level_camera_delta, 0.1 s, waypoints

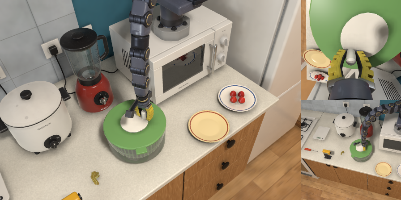R -73 833 708, 0 100 0, -84 0 55, 22. Camera 992, -4 73 68, 100 6 0

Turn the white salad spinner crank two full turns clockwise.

R500503500500501501478
